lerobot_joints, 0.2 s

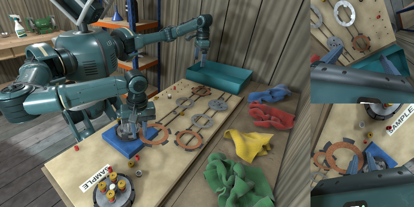R joints 94 31 -90 93 -88 93 -79, 484 -120 132, 1 -2 -100, -62 -79 1, 26. L joints 92 78 -70 97 93 -111 64, 402 457 224, 1 0 -100, -71 70 -1, 110. Torso joints 354. Base. Camera 822 -421 567, -54 63 -56, 76 65 -1
{"right_j1.pos": 93.9, "right_j2.pos": 31.0, "right_j3.pos": -89.7, "right_j4.pos": 93.2, "right_j5.pos": -87.5, "right_j6.pos": 92.9, "right_j7.pos": -79.5, "right_grip.pos": 23, "left_j1.pos": 92.3, "left_j2.pos": 78.5, "left_j3.pos": -70.2, "left_j4.pos": 96.7, "left_j5.pos": 93.1, "left_j6.pos": -111.3, "left_j7.pos": 64.1, "left_grip.pos": 100, "t1.pos": 354.2, "forward.pos": 0.0, "left.pos": 0.0, "turn_left.pos": 0.0}

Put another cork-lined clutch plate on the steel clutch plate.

{"right_j1.pos": 96.6, "right_j2.pos": 35.6, "right_j3.pos": -86.5, "right_j4.pos": 106.0, "right_j5.pos": -83.1, "right_j6.pos": 97.2, "right_j7.pos": -92.9, "right_grip.pos": 0, "left_j1.pos": 92.3, "left_j2.pos": 78.5, "left_j3.pos": -70.2, "left_j4.pos": 96.7, "left_j5.pos": 93.1, "left_j6.pos": -111.3, "left_j7.pos": 64.1, "left_grip.pos": 100, "t1.pos": 354.2, "forward.pos": 0.0, "left.pos": 0.0, "turn_left.pos": 0.0}
